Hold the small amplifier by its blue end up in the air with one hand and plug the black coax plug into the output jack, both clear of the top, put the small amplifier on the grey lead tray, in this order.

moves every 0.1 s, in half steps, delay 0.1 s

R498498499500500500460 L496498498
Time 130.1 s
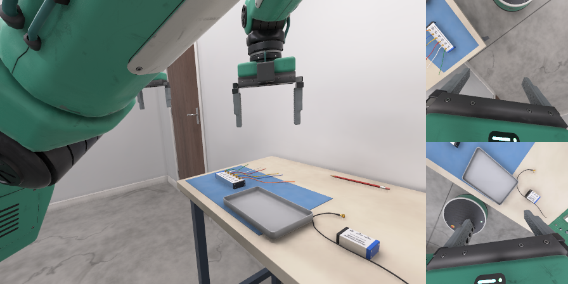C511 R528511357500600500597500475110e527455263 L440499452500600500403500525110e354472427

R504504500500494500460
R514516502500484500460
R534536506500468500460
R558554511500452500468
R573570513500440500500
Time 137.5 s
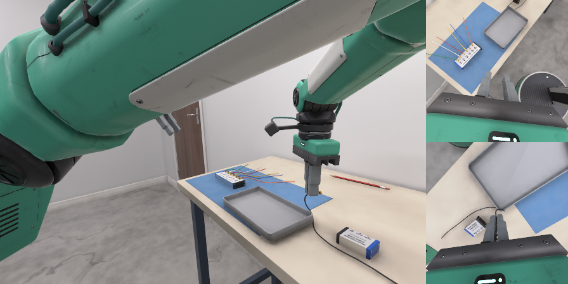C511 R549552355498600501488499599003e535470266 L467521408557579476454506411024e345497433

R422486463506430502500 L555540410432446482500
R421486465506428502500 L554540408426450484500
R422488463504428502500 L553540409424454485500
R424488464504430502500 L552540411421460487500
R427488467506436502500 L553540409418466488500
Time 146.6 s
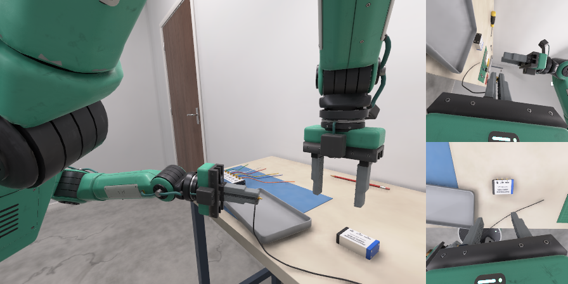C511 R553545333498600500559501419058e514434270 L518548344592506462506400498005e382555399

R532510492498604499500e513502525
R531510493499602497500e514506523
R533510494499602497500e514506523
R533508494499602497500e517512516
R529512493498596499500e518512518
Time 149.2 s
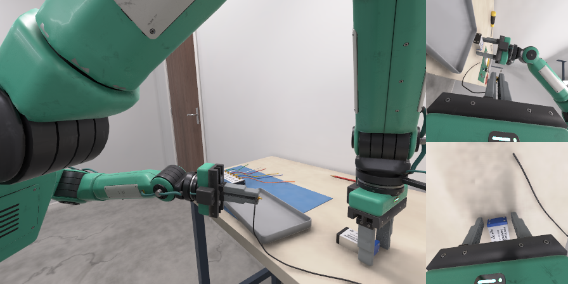C511 R569573330500600500415500447058e529444287 L518548344592506462506400498005e382555399

R498498499500498500460
R498496499500500500460
R496496498500502500461
hold
hold
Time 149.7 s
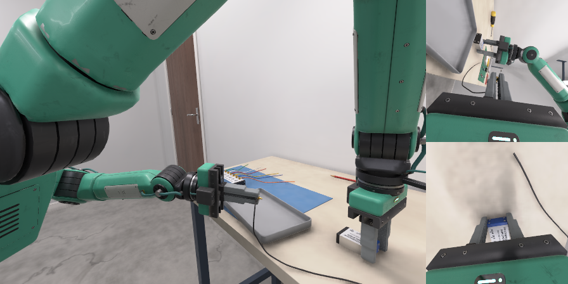C511 R569573330500600500415500447039e529444287 L518548344592506462506400498005e382555399

R498496499
R498490499
R498476499
R499450497e480476492 L498496499
R496428498500496500500e471466486 L497496501
R491424505500482500500e471470475 L499496508500498500500
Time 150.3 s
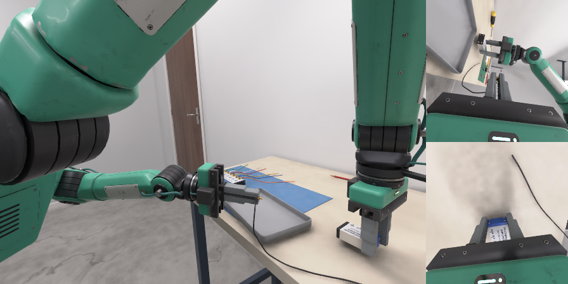C511 R569568330500600499415500447039e526441286 L518548344592506462506400498005e382555399

R486434514501464503500e481484473 L501498518500496500500
R479458524501442503500 L504498526500494500500
R475478533501424503500 L505496530500494500500
R472488536503414503500 L504496532502494501500e501488509
R472490536503410503500 L506494533502494501500e502484512
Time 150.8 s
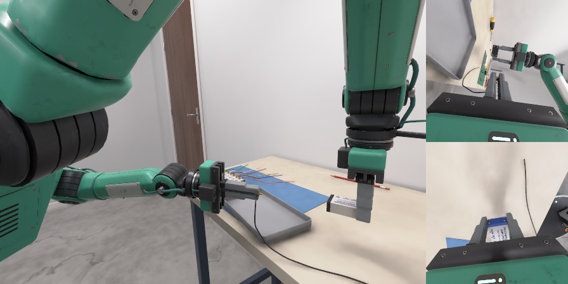C511 R565554335499600500443499418039e522438279 L519548349594506465506400499005e381555399

R470490535504410502500 L505494530500494500500
R469490537504410502500e521536485 L504496528
R471490538506410502500e522536490 L502496520500496500500
R472490536506410502500 L501496513
R470490535506410502500
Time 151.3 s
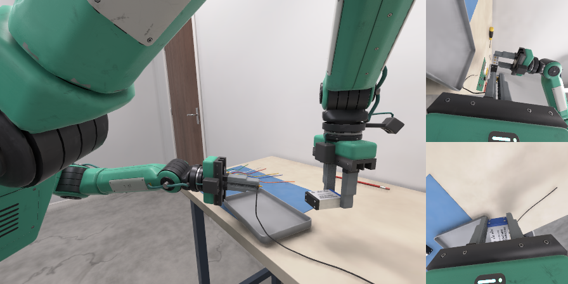C511 R559552345497600501522502403039e526446274 L521547357595507469507400498005e381552401

R470490535504410502500
R469490537506412502500 L498498499
R468490536506416500500e522538505
R461490531506432500500e516526509
R454492526504454502500
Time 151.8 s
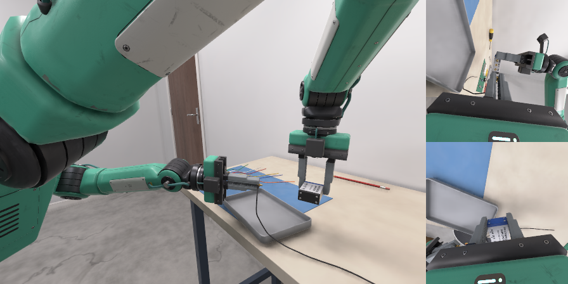C511 R551550355494600502586506449039e532456272 L522547358595507470507400498005e381552402

R448492521502476501500
R448494515
R457494510500498500500
R469496507
R484496502
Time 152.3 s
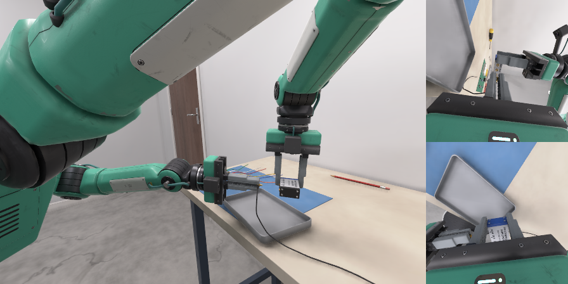C511 R540549361494600502595507470039e533459274 L522547358595507470507400498005e381552401

hold
hold
hold
R491498501
R486498503
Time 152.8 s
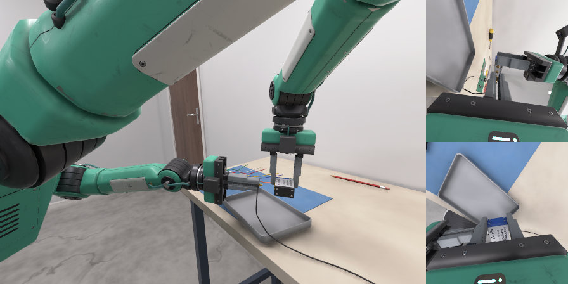C511 R538548361493600502595507470039e533459274 L522547358595507470507400498005e381552401

R479498504500502500500
R476496505
R479496504
R486496503
hold
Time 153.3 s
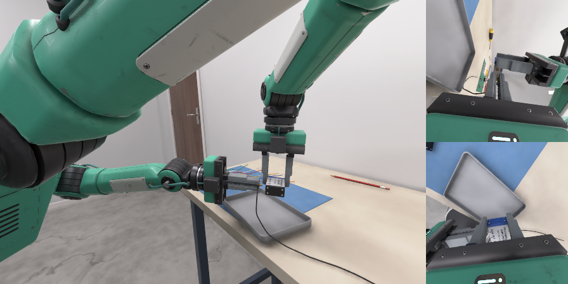C511 R533548363493600502595507469039e534459275 L522547358595507470507400498005e381552401

hold
hold
R496496500501502498500
R493496501
R491496501
R491496501
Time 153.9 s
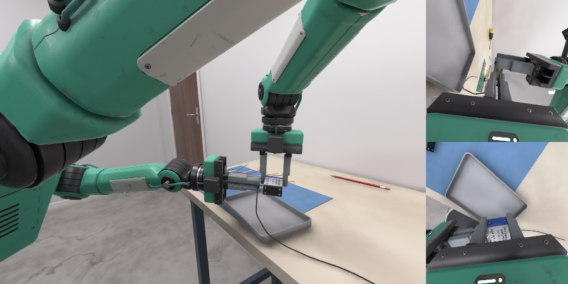C511 R532548363494600502595507468039e534459275 L522547358595507470507400498005e381552401

R490496502
R488498502
R487498501
R484496502
R481496503
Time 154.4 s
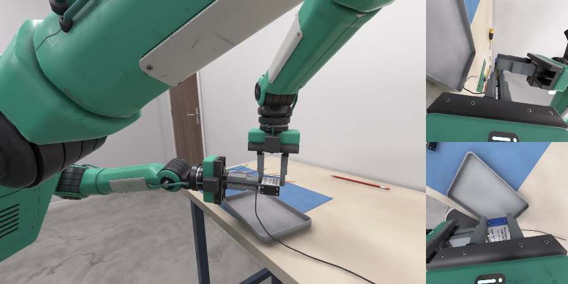C511 R531548364495600502595506469039e534459276 L521547358595507470507400498005e380552402

R481496503499502502500
R481496503
R479498504
R479498504
R477496503
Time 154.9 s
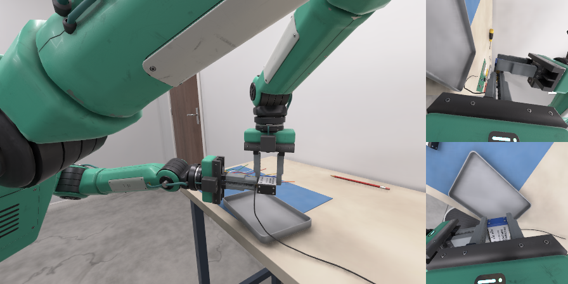C511 R529548365496600501595504469039e535459277 L520547358595507470507400498005e380552402

hold
hold
hold
R489498500
R494498498
R500500496
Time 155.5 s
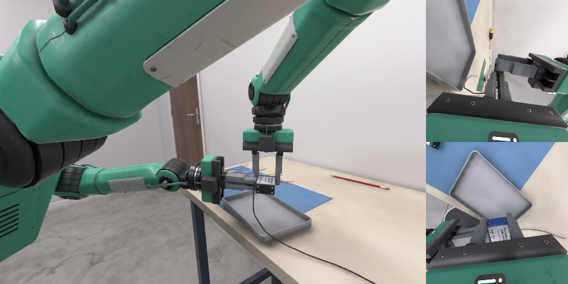C511 R529548365496600501595504469039e535459277 L520547358595507470507400498005e379552402

R504498495
R506498496
R509500495
hold
R503498497
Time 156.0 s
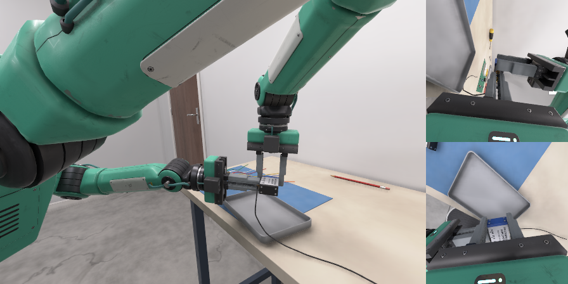C511 R531548364493600502594507468039e535460276 L522547358595507470507400498005e381552401

hold
hold
L496498498
hold
L496498498
hold
L496498498
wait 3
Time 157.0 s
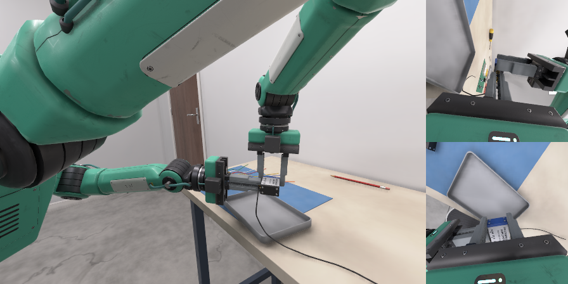C511 R531548364494600502594506468039e534459276 L522547357595507470507400498005e382552401

hold
L496496498500500500515
hold
L496498498
hold
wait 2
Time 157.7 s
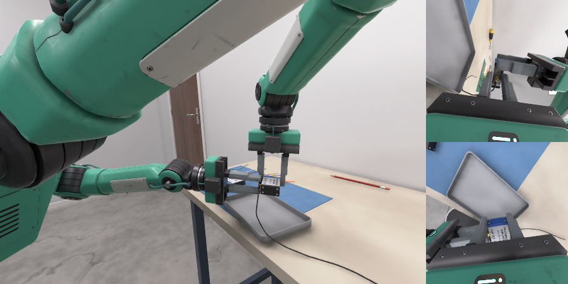C511 R531548364494600502595506468039e534459276 L522547357595507470507400498020e381552401

L488496502
L476494505
L456494512
L434492518
R497504503501494498500 L418492524e430514533
R495514507500486496500 L413490527e424508537
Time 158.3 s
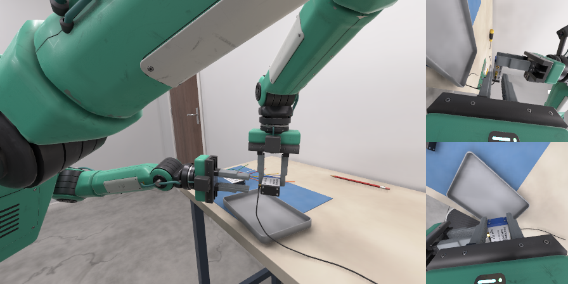C511 R531548364494600502595506468039e534459276 L514546360595507470507400498020e374556404

R495528513500476494500 L414490525e424504536
R492540518499466493500 L416492524e425502534
R489546526499462493500 L429492520e436496528
R485546531500462494500 L448494515e452494521
R482540532502466496500 L469496507e475492513
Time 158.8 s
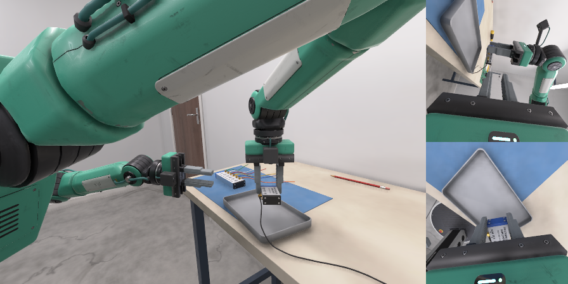C511 R530557368499600500600501491039e540469281 L492545367595507470507400498020e354558412

R482536532501470498500
R484528528500476500500
R488520519500484500500
R491510511502490501500
hold
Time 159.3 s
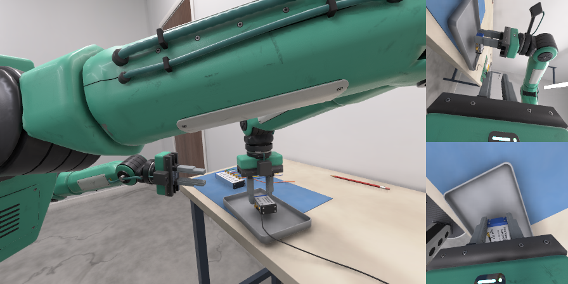C511 R527566376500600500599500516039e545483289 L489545369595507470507400499020e350558414

hold
hold
hold
R498500499
R496504498
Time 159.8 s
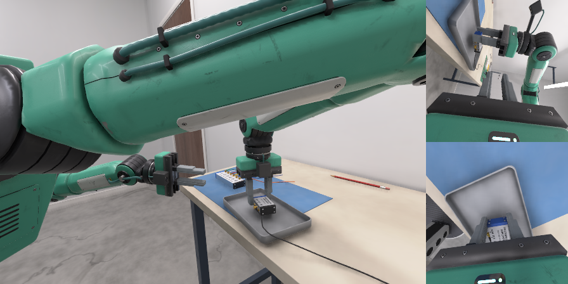C511 R526567377500600501598500518039e545482290 L489544368595507470507400499020e350558414

R496508498
R499508497
R499506497
R497504497
R497504497
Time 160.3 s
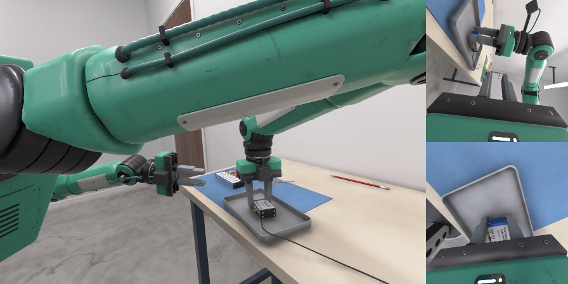C511 R526570377500600501598500518039e545482291 L489544369595507470507400499020e350558414

R499504497
R498504499
R498504499
R499496497
R499496497
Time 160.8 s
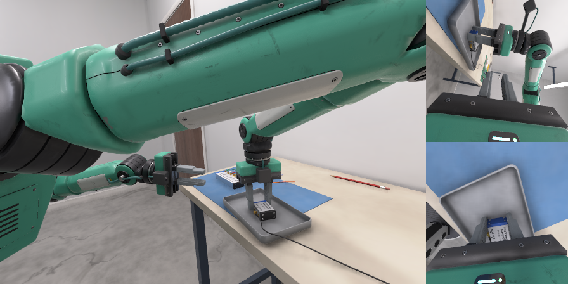C511 R526571377500600500598500518039e545481292 L489544368595507470507400499020e350558414

hold
hold
hold
hold
R496498498500500500519
hold
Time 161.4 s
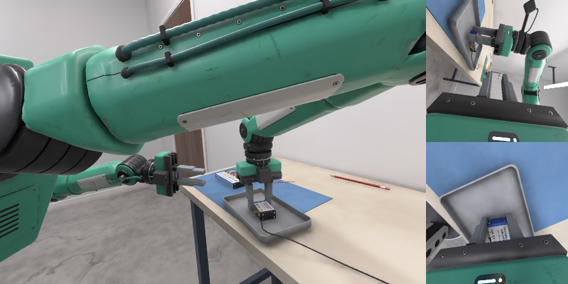C511 R526571377500600501598500518043e545482292 L489544369595507470507400499020e350558414

hold
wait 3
R499494497
R499482497
R499464497
R499436497
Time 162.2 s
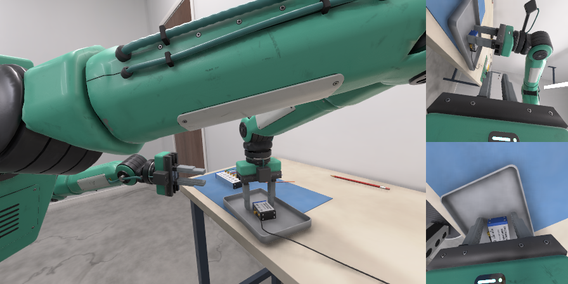C511 R526570377500600501598500518058e545482291 L489545369595507470507400499020e350558414

R498414499
R498404499
R499408497
R499430497
R499454497
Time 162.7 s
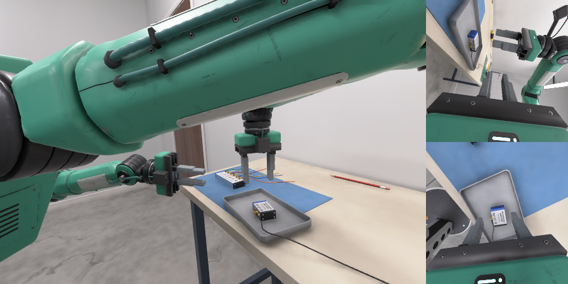C511 R526549377500600501598500518058e544479286 L489544368595507470507400499020e350558414

R499478497
hold
hold
hold
R496498498501500498500
hold
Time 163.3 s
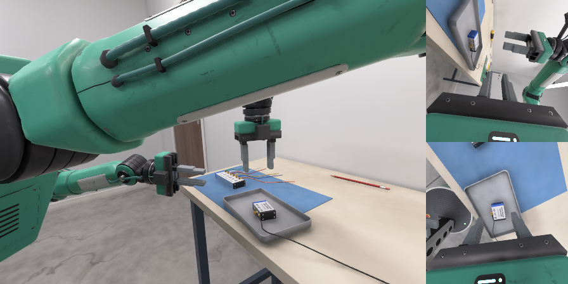C511 R526543377499600501598500518058e543477286 L489544368595507470507400499020e350558414

hold
hold
hold
hold
hold
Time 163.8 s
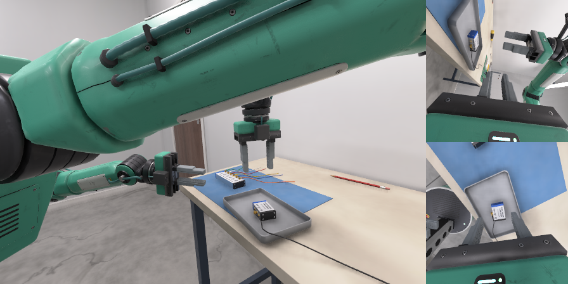C511 R526543377500600501598500518058e543477286 L489544368595507470507400499020e350558414

hold
hold
hold
hold
hold
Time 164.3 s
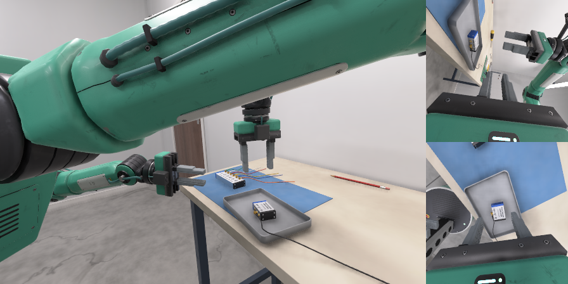C511 R526543377500600501598500518058e543477286 L489544368595507470507400499020e350558414

done
